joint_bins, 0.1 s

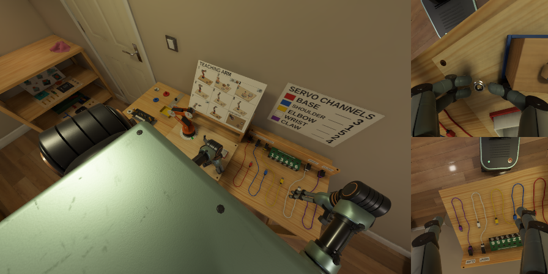R joints 5 0 107 0 -112 -90, 433 -238 221, 0 0 -100, 0 100 0, 126, tips 0 -75 146, 12 74 147, -12 74 147. L joints -4 -1 76 7 -70 -115, 380 195 2, 4 -14 -99, 38 92 -12, 25, tips 0 22 129, 12 -20 130, -12 -20 131. Torso joints 945. Base. Camera 103 45 879, 38 34 -86, 66 -75 0

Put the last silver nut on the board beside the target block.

128 128 128 128 128 128 255 128 128 128 128 128 128 128 128 128 128 128 128 128 128 128 74 128 129 128 128 128 128 128 128 128 128 128 128 128
